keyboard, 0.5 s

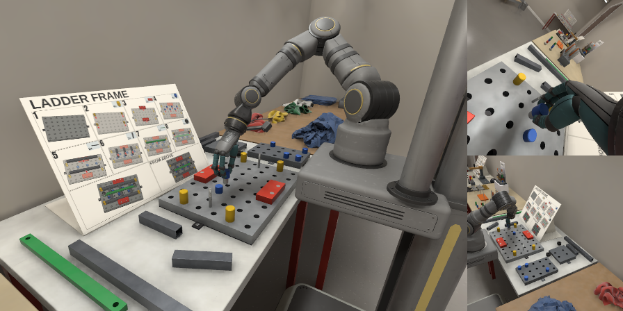R -13 302 630, 0 100 1, -62 1 -78, 17, tips 13 25 104, 21 54 105, 5 54 105. Base. Camera 388, 1 37 93, 100 -3 0

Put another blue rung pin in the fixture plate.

> a2 f32 s21 q5 x15
